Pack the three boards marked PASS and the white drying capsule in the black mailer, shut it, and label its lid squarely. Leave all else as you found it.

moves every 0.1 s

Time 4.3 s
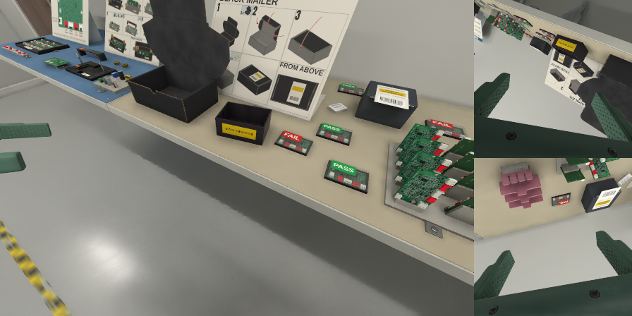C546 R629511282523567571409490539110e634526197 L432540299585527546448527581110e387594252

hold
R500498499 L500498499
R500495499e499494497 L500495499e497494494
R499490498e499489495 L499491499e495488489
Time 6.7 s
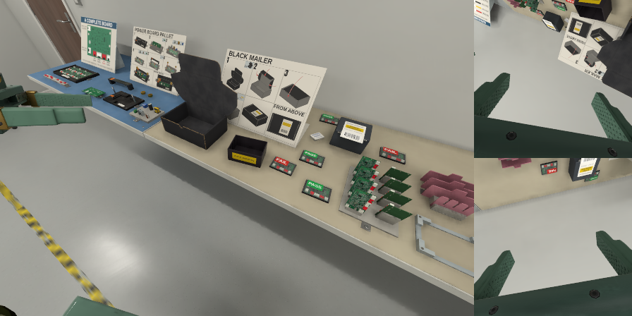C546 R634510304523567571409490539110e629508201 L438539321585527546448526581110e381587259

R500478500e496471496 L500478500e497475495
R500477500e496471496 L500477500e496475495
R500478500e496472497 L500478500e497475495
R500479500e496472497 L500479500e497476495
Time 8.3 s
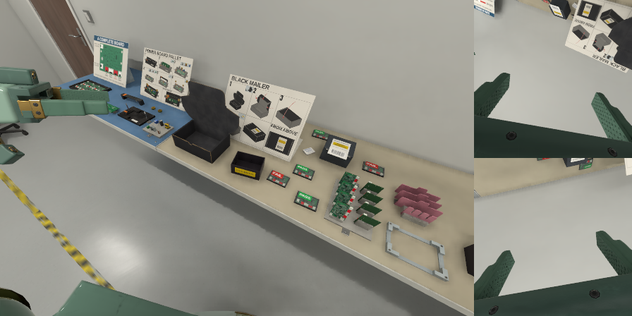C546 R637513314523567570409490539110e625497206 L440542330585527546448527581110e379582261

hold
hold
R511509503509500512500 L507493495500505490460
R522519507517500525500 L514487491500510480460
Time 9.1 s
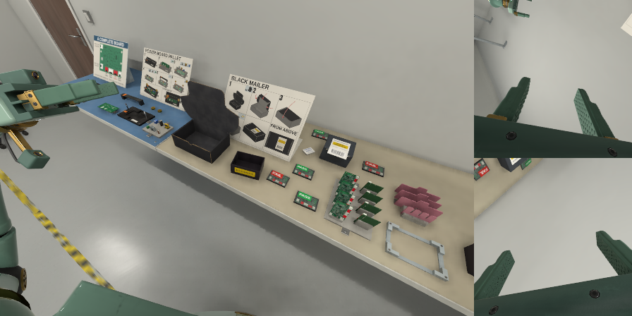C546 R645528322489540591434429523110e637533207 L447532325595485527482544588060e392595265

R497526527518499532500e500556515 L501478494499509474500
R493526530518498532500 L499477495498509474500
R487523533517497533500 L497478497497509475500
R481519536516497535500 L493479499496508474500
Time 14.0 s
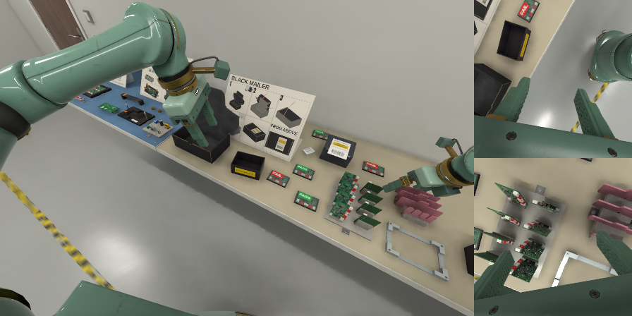C546 R627618335498594534600500505110e631555244 L482571342527596510478516404060e402539313

B503501500
L500500500 B505502500
B506503500
B508503500
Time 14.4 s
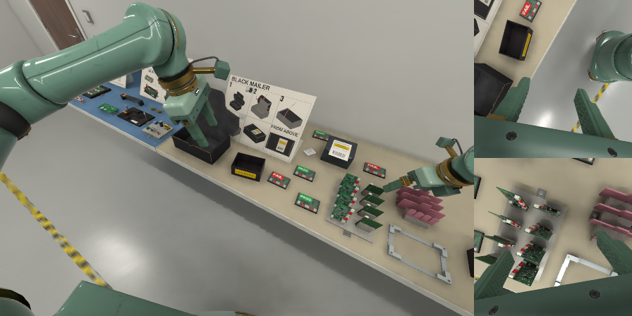C546 R627618335498594534600500505110e631555243 L482571342527596510478516404060e402539313

B510504500
B512505501
B514506501
B516506500
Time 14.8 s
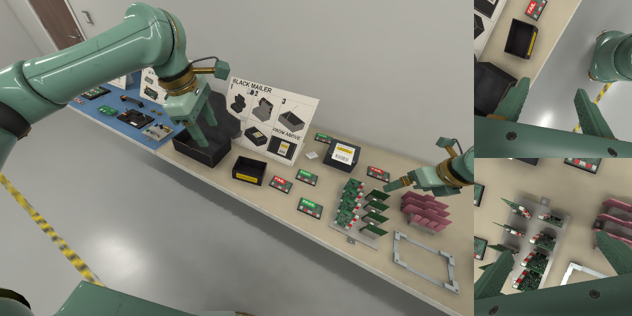C546 R627618335498594534600500505110e631555243 L482571342527596510478516404060e402539312

B517506500
B518507500
B520508500
B522509501
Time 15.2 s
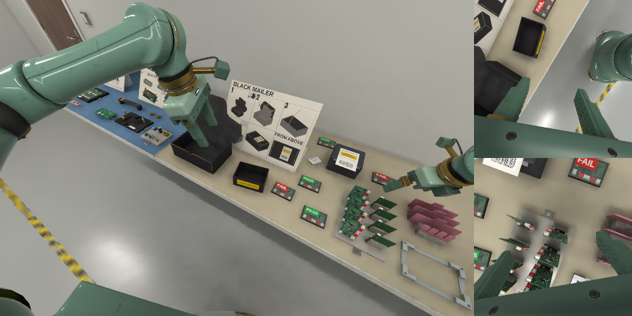C546 R627618335498594534600500505110e631555243 L482571342527596510478516404060e402539312

B523509501
B524509500
B525510500
B526511501
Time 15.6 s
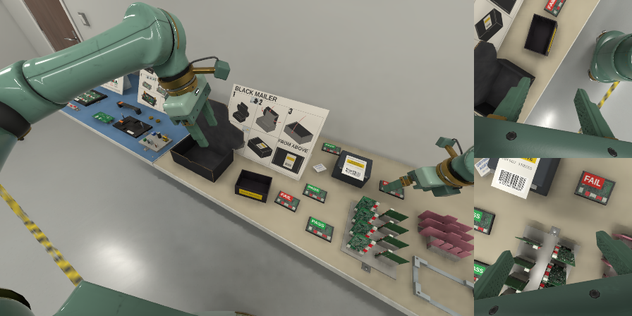C546 R627618335498594534600500505110e631555243 L482571342527596510478516404060e402539312

B527511501
B528511501
B528511500
B529511500
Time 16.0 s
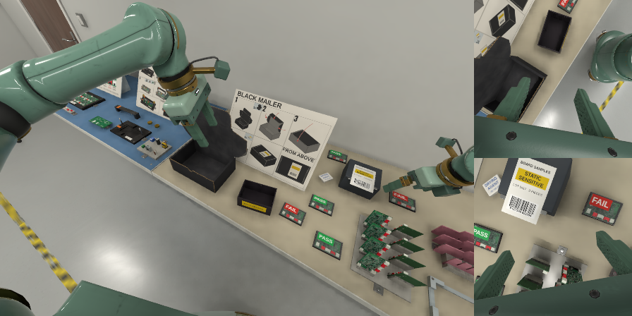C546 R627618335498594534600500505110e631555242 L482571342527596510478516404060e402539311

B529511501
B529512501
B530512501
B530512501
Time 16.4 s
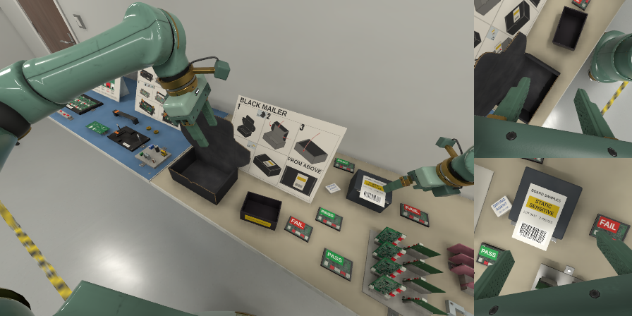C546 R627618335498594534600500505110e632555242 L482571342527596510478516404060e403539312

B529512500
B529511500
B529511501
B529511501
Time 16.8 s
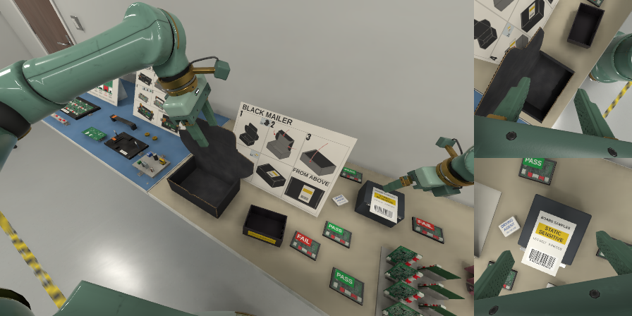C546 R627618335498594534600500505110e631555242 L482571342527596510478516404060e402539312

B528511500
B527511500
B526510501
B525510501
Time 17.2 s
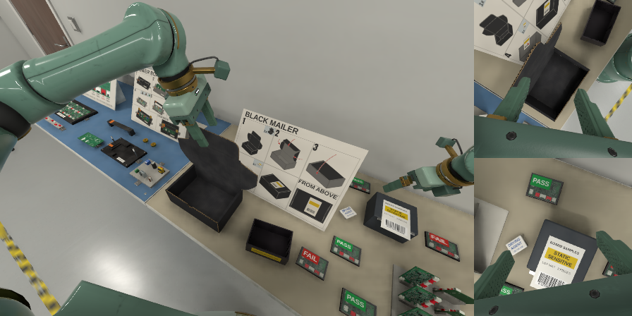C546 R627618335498594534600500505110e632555242 L482571342527596510478516404060e403539312

B524510501
B523509500
B522508500
B520508501
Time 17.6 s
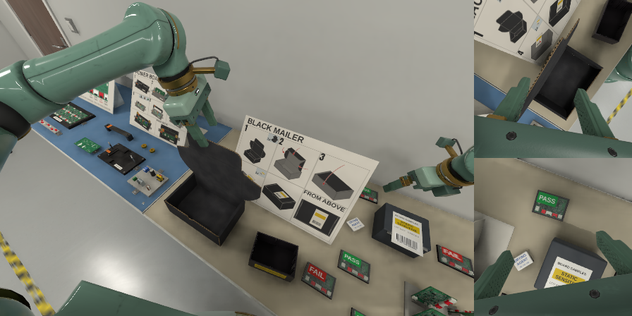C546 R627618335498594534600500505110e631555243 L482571342527596510478516404060e402539312

B519508501
B517507500
B516506500
B514505500
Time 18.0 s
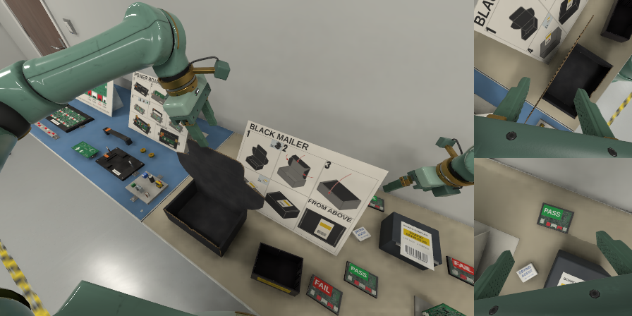C546 R627618335498594534600500505110e631555243 L482571342527596510478516404060e402539312

B512505500
B510504500
B509504500
B507503501
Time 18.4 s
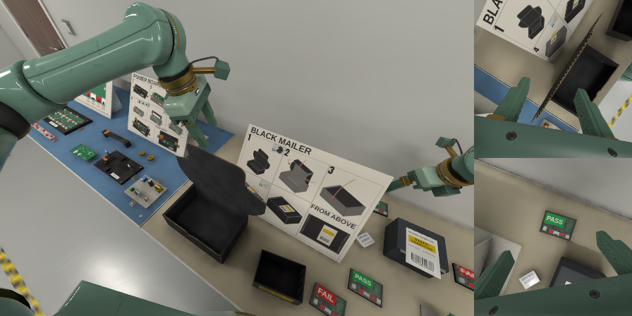C546 R627618335498594534600500505110e631555244 L482571342527596510478516404060e402539313

B505502500
hold
hold
hold
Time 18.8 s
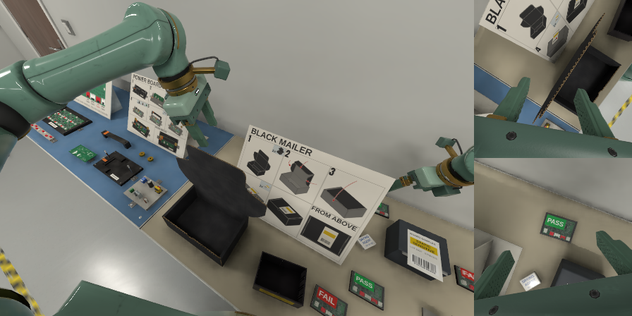C546 R627618335498594534600500505110e631555244 L482571342527596510478516404060e402539313

hold
hold
R498518498500513500500
R497536496500525500500
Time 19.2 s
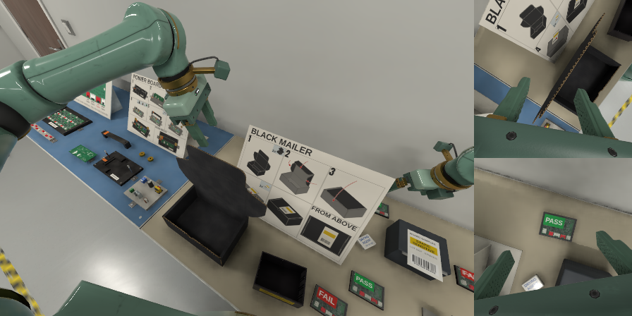C546 R626623334503594533600500491110e631556244 L482571342527596510478516404060e402539313

R496543496501529499500
R496542497502528499500
R498538501502522500500
R501532504502514500500
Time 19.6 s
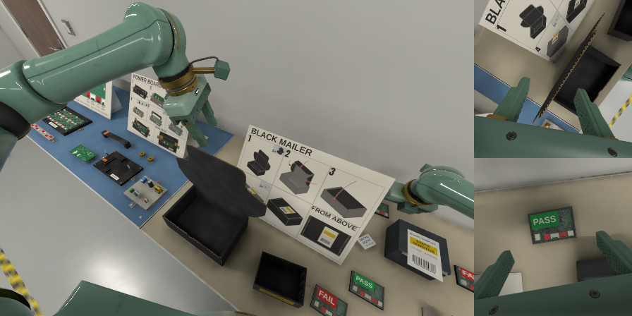C546 R625641334515594532590500456110e627564248 L482571342527596510478516404060e402539313

R501518503501507499500
hold
hold
hold
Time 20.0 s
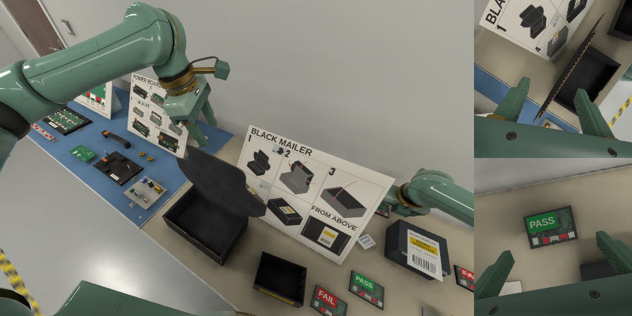C546 R626644334517593531588500453110e625567250 L482571342527596510478516404060e402539313

hold
R504520509
R507537517500499500500
R506532514
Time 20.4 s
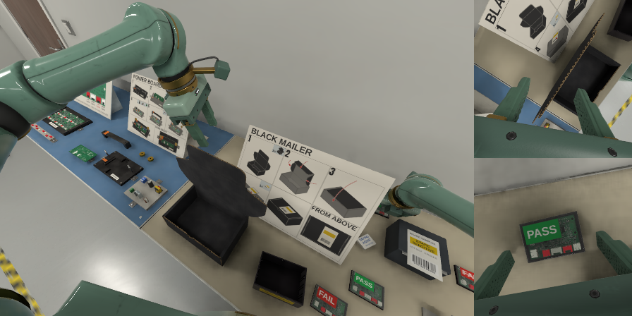C546 R627654339516594531589500454110e620571254 L482571342527596510478516404060e402539313

R504517508
R502506503
hold
R500501500500500500468
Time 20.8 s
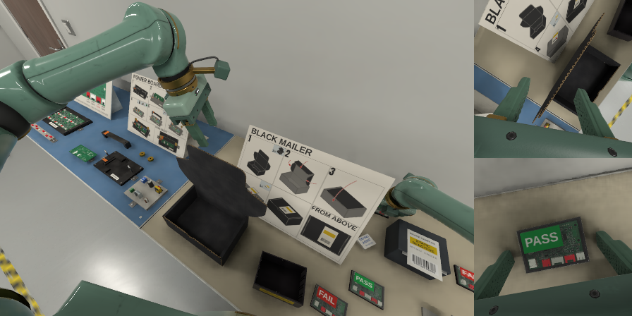C546 R628656341516593532589500454110e617573257 L482571342527596510478516404060e402539313

hold
hold
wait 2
R500501500500500500492
hold
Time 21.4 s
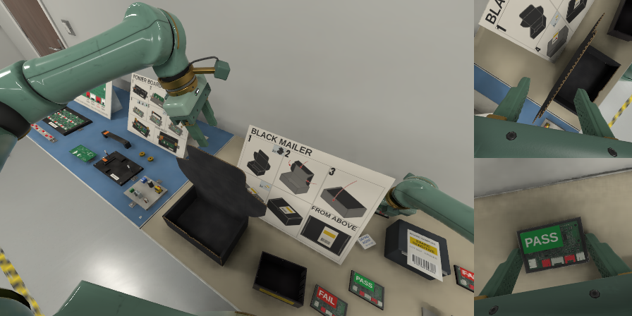C546 R628656340516593532589500454083e618573257 L482571342527596510478516404060e402539313

hold
R500488500
R500473500
R499459497
R497452494500499500500e519475488
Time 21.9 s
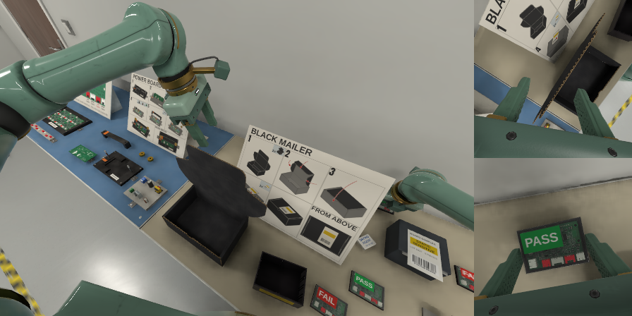C546 R628649340516593532589500454083e622569254 L482571342527596510478516404060e402539313

R497448492499498500500
R497448491499497501500
R497447491499497501500
R496447490499498500500
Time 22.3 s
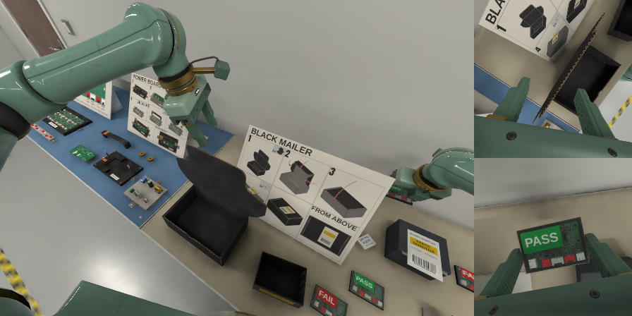C546 R627624336515593532590500457083e629558248 L482571342527596510478516404060e402539313

R493447488499498500500
R489448486500497501500
R486451484501497501500
R483452482501498500500
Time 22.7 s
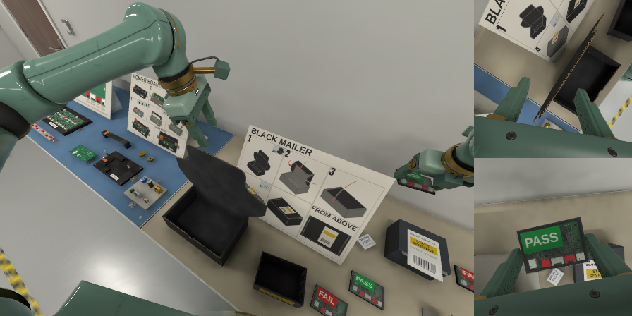C546 R623602330514593534592500461083e633549241 L482571342527596510478516404060e402539313

R479455479501498500500
R476458476501498500500
R475463471499497500500
R476469469497497501500
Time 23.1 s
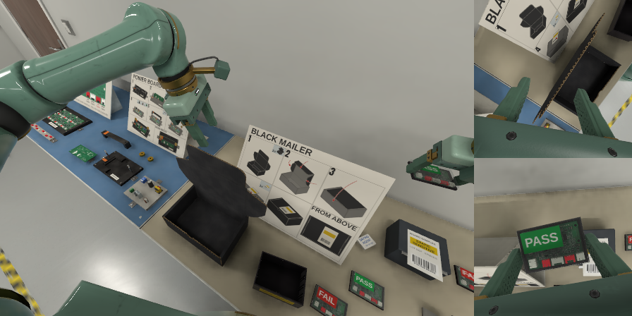C546 R613584320514593535593500464083e636543235 L482571342527596510478516404060e402539313

R485482480
R495494493
hold
hold
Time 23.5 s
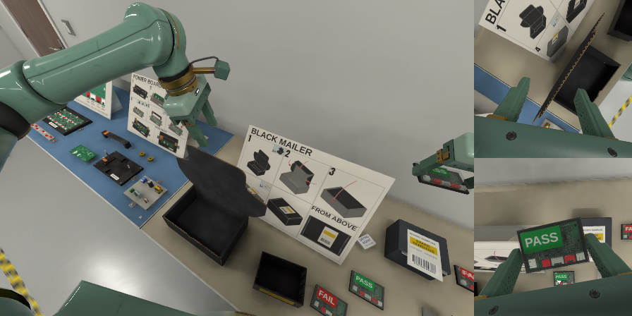C546 R609579315512594533594500465083e636541233 L482571342527596510478516404060e402539313

R500499499
B500503498
B499509495
B497516492
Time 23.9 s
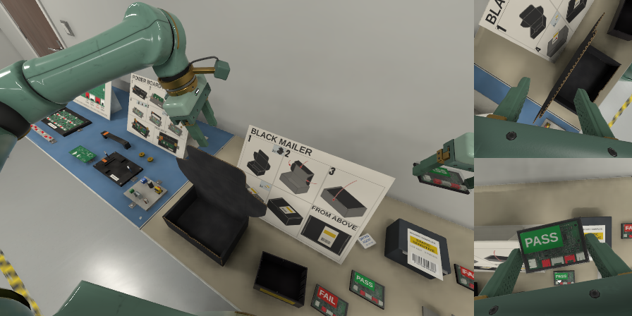C546 R609579315512594533594501465083e635541233 L482571342527596510478516404060e401539313

B496522489
B496528486
B496534483
B495539480
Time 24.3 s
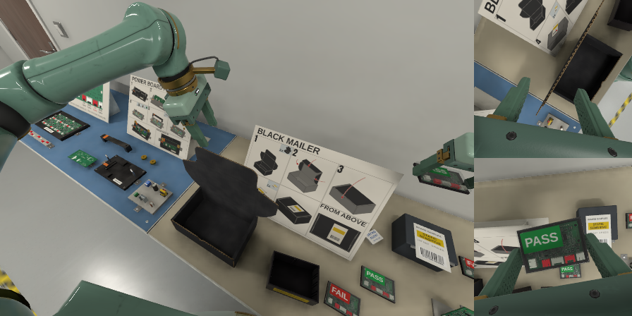C546 R609579315512593533594501465083e636541233 L482571342527596510478516404060e402539313

B494543478
B494546476
B493550475
B493552474
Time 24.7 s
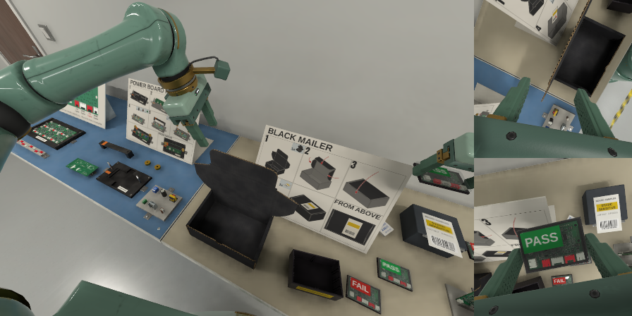C546 R609579315512593533594501465083e636541233 L482571342527596510478516404060e402539313

B493553473
B493554472
B493554472
B493553473
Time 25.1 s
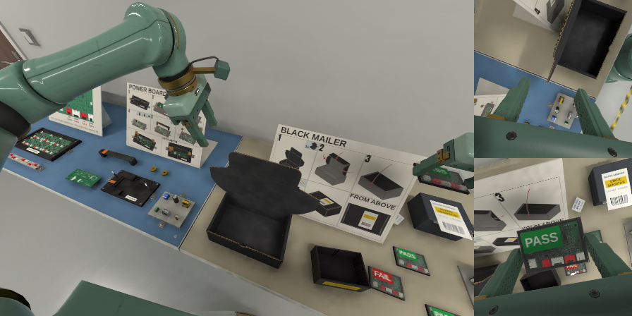C546 R609579315512593533594500465083e636541233 L482571342527596510478516404060e402539313

B493551474
B493549475
B494545477
B495541480
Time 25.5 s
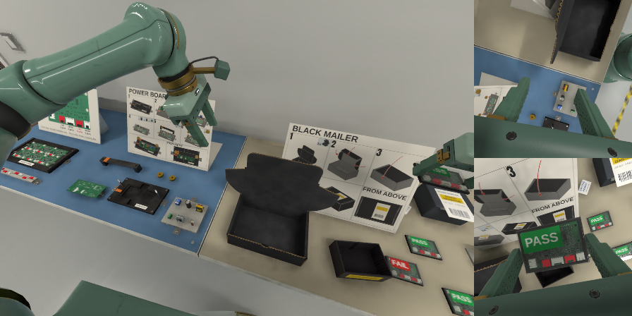C546 R609579315512593533594500465083e637541233 L482571342527596510478516404060e403539313

B495536482
B495531484
B496525487
B498518491
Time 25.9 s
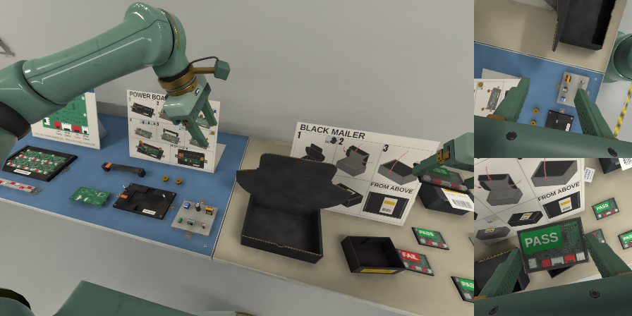C546 R609579315512593533594500465083e637541233 L482571342527596510478516404060e403539313

B499512494
hold
hold
hold
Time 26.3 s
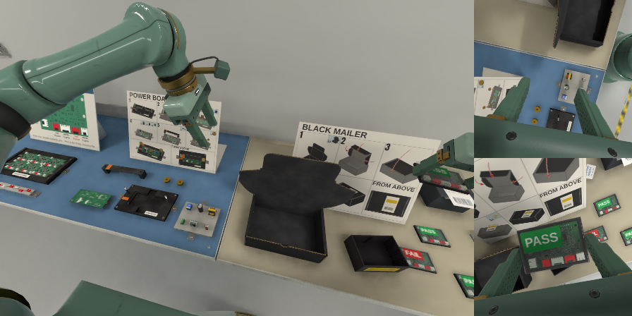C546 R609579315512593533594500465083e636541233 L482571342527596510478516404060e402539313

hold
hold
R480511497501503501500
R461522493502506502500
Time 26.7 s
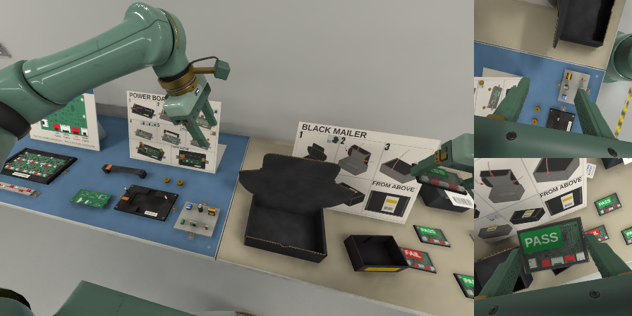C546 R606581314512593534593501463083e636541234 L482571342527596510478516404060e402539313

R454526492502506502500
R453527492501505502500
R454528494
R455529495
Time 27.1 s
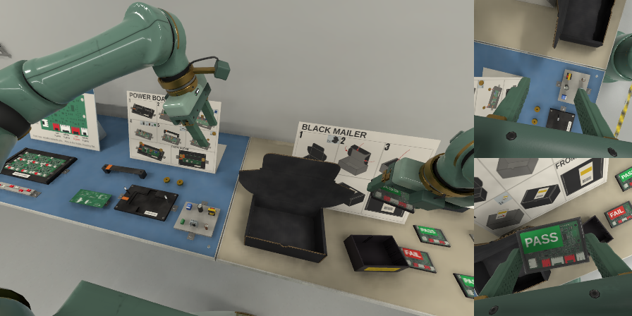C546 R589592311513593534590504456083e633546243 L482571342527596510478516404060e402539313

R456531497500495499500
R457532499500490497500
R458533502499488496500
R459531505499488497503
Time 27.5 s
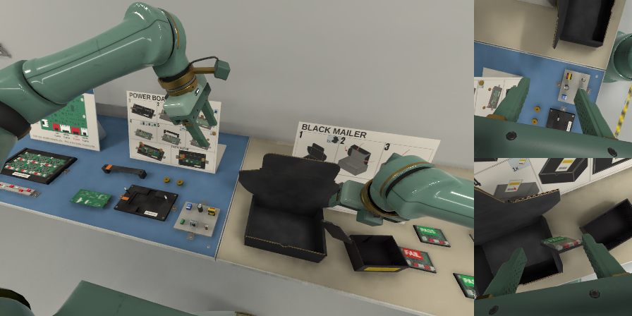C546 R567607310512593535594500467075e625556257 L482571342527596510478516404060e402539313

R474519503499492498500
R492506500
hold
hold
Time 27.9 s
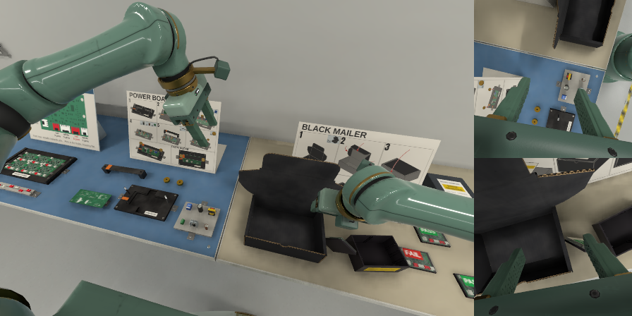C546 R561612311512593535596498474078e621560262 L482571342527596510478516404060e402539313

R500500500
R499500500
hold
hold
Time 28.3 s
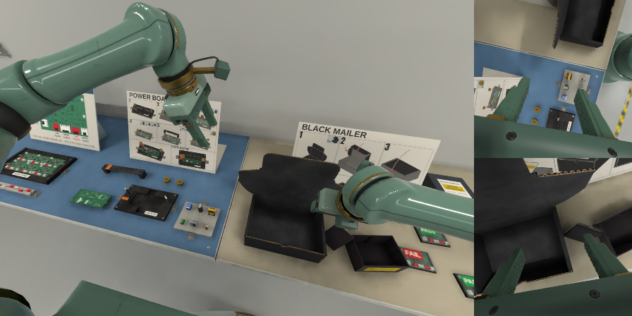C546 R561612311512593535596498474078e621560262 L482571342527596510478516404060e402539313

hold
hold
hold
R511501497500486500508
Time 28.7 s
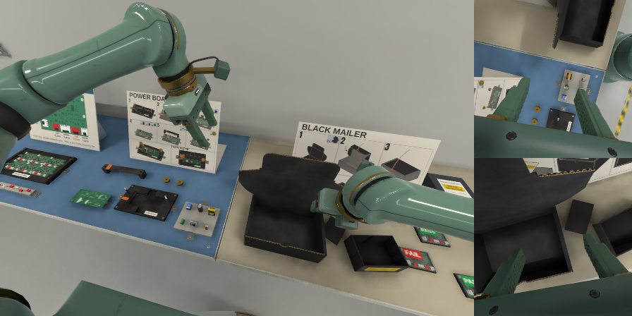C546 R561612311512593535596498474078e621560262 L482571342527596510478516404060e402539313

R523503495500471501516
R527510493501465502500
R526518494501465501512
R526529497501467500500
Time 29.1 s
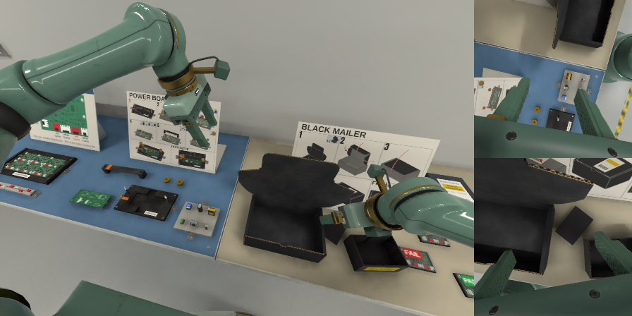C546 R570617309493593537598500521106e630559243 L482571342527596510478516404060e402539314

R528538501501469500504
R530542502500470500500
R529542503500472501500
R522540505501477501500
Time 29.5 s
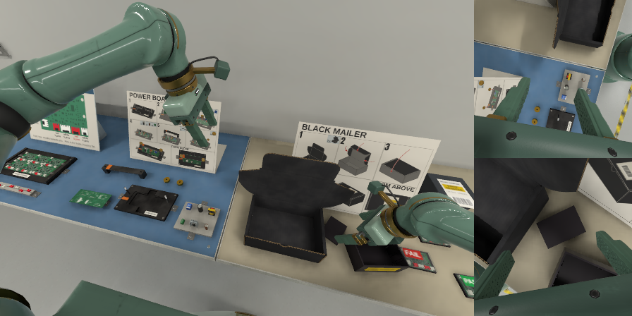C546 R583635310476592530579500562110e632560235 L482571342527596510478516404060e402539313

R514536506501482500500
R506522503500490500500
hold
hold
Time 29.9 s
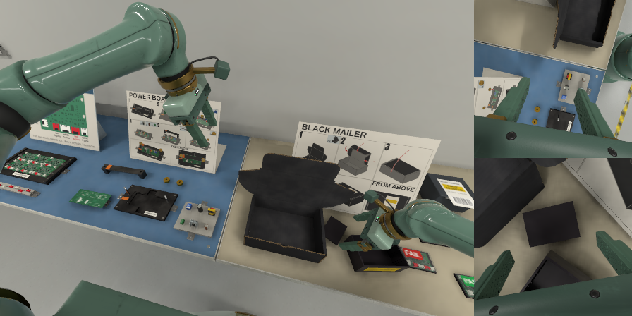C546 R586645312471592526567501574110e631564237 L482571342527596510478516404060e402539313

R500500500
hold
R498503501
R490517509500499500500
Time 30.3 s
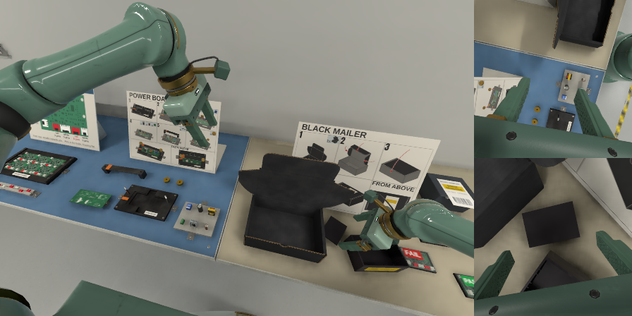C546 R586645312471592526568500574110e630564237 L482571342527596510478516404060e402539313

R483531517500498500500
R485528515
R491517508
R496507503
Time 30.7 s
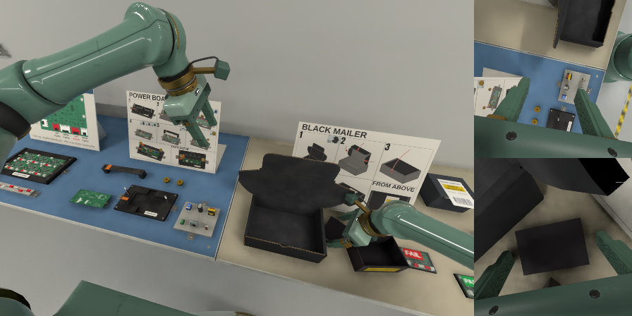C546 R581656317471592525566501575110e625572244 L482571342527596510478516404060e402539313

R500499499
R499501500
hold
hold
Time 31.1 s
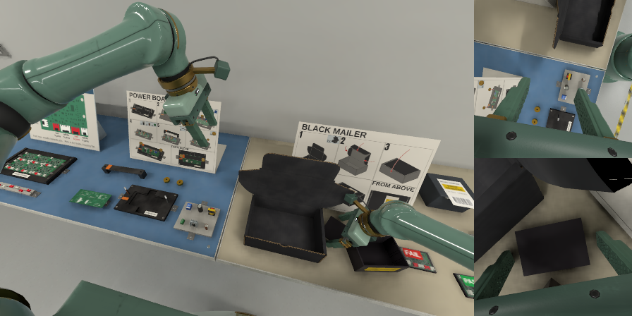C546 R581656318471592526566500575110e625572245 L482571342527596510478516404060e402539313

hold
R500499500500500500468
hold
hold
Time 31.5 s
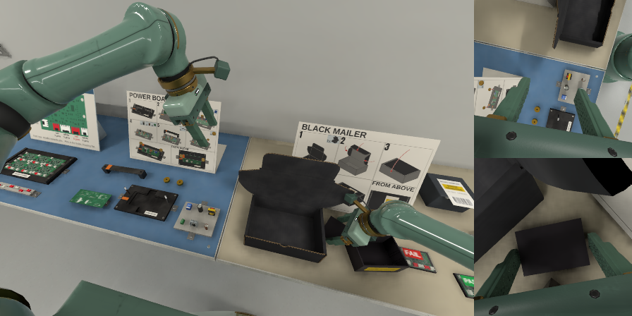C546 R581656318471592526566500575083e625572245 L482571342527596510478516404060e402539313

R500500499
hold
R500500499500500500492
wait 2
R500485500
R500470498
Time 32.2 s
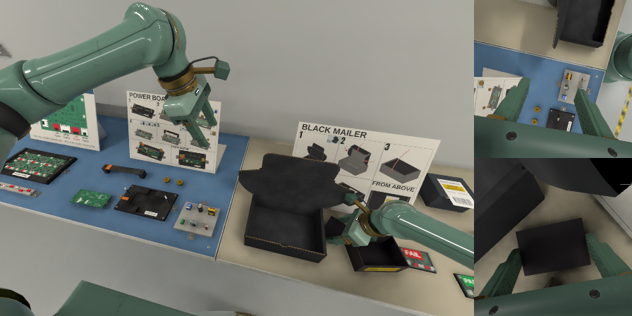C546 R581653318471592526566500575083e625571244 L482571342527596510478516404060e402539313

R503461488503502496500
R505459476506503493500
R503459467507506493500
R498462464505509494500
